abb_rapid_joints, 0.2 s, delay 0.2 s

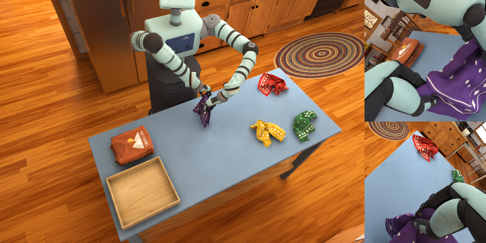R joints 132 33 -132 113 45 5 71, 399 26 996, 0 1 -100, 21 98 1, 1, tips 13 33 103, 18 46 104, 4 47 105. L joints 89 39 -79 79 141 -68 -37, 500 4 996, 0 -1 -100, 21 98 -1, 1, tips 13 -34 103, 17 -48 105, 3 -47 104. Torso joints 276. Base. Camera 1184 -519 2098, -50 26 -82, 42 91 3
T_ROB_R: MoveAbsJ [131.8,33.4,-132.0,113.4,45.4,5.2,70.6], vmax, fine, tool0;
T_ROB_R: g_MoveTo 0.6;
T_ROB_R: Set_thumb [13.1,33.0,102.6];
T_ROB_R: Set_index [18.1,45.5,104.3];
T_ROB_R: Set_middle [3.7,46.8,104.5];
T_ROB_L: MoveAbsJ [88.7,39.4,-79.0,78.6,140.9,-68.5,-37.2], vmax, fine, tool0;
T_ROB_L: g_MoveTo 0.5;
T_ROB_L: Set_thumb [13.5,-34.1,103.0];
T_ROB_L: Set_index [16.8,-47.5,104.7];
T_ROB_L: Set_middle [3.4,-46.9,104.1];
Set_torso [275.8];
Set_base [0.0,0.0,0.0];

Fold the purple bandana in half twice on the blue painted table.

T_ROB_R: MoveAbsJ [134.9,27.5,-133.5,107.8,46.1,10.3,73.0], vmax, fine, tool0;
T_ROB_R: g_MoveTo 0.0;
T_ROB_R: Set_thumb [14.6,47.9,96.4];
T_ROB_R: Set_index [17.0,34.9,99.6];
T_ROB_R: Set_middle [3.4,41.7,102.0];
T_ROB_L: MoveAbsJ [88.9,42.1,-78.7,76.5,144.8,-72.2,-40.0], vmax, fine, tool0;
T_ROB_L: g_MoveTo 0.0;
T_ROB_L: Set_thumb [14.8,-50.1,96.0];
T_ROB_L: Set_index [16.6,-35.5,99.7];
T_ROB_L: Set_middle [3.7,-42.8,102.2];
Set_torso [276.8];
Set_base [0.0,-0.1,0.0];
